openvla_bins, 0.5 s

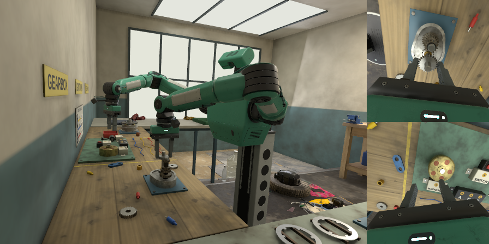R -384 31 1113, -5 99 12, -70 -12 71, 50. L -81 135 853, -5 99 13, -94 0 -35, 44. Base. Camera 360, 5 -99 -12

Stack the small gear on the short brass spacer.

128 128 128 128 128 128 117 126 156 131 128 128 128 80 128 128 128
